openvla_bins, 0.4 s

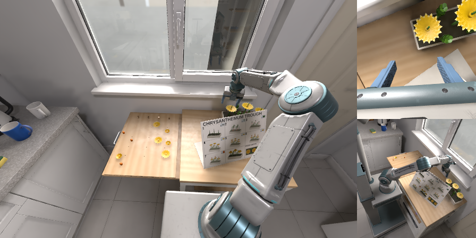R 338 -108 841, 9 50 86, 95 21 -22, 79. Base. Head 3 46. Camera 768, 0 -70 -72

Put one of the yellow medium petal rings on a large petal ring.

42 153 121 121 94 97 184 128 128 128 128 128
